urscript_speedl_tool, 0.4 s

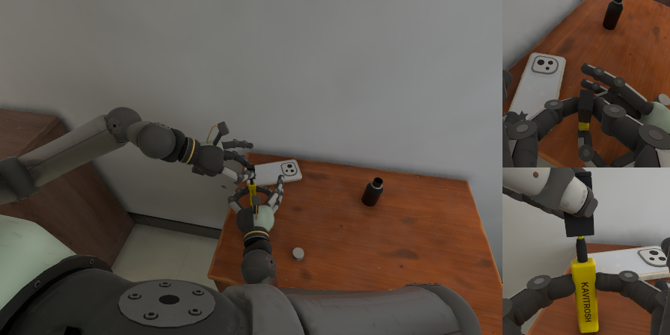R -27 613 450, -5 11 99, 100 -1 6, 14, tips 0 -18 128, 23 78 145, 0 14 130, -23 78 145. L -34 540 451, 81 58 10, 19 -10 -98, 6, tips 0 12 144, 23 -77 145, 0 -11 146, -23 -77 145. Camera 1408, -4 76 65, 100 5 0

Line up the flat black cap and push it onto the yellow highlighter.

speedl(in_tool([0.000, 0.000, 0.000, 0.00, 0.00, 0.00]), a=5) # right
rq_move(255) # right
set_thumb([0.000, 0.000, 0.000]) # right
set_index([0.000, 0.000, 0.000]) # right
set_middle([0.000, 0.000, 0.000]) # right
set_ring([0.000, 0.000, 0.000]) # right
speedl(in_tool([-0.020, -0.001, 0.013, 0.00, 0.00, 0.00]), a=5) # left
rq_move(255) # left
set_thumb([0.000, 0.000, 0.000]) # left
set_index([0.000, 0.000, 0.000]) # left
set_middle([0.000, 0.000, 0.000]) # left
set_ring([0.000, 0.000, 0.000]) # left
